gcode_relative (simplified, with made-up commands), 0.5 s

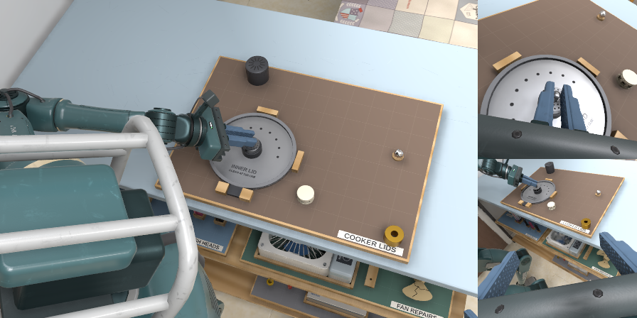R 301 -320 253, 39 76 -52, 89 -45 1, 110. L 455 190 71, 68 -45 -57, -55 -84 1, 11. Base. Camera 56 -288 1013, 31 42 -85, 68 -72 -10

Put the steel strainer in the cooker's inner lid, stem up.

T2 G91 G1 X0.0 Y-0.4 Z-12.5 A0.0 B0.0 C0.0 S0.0
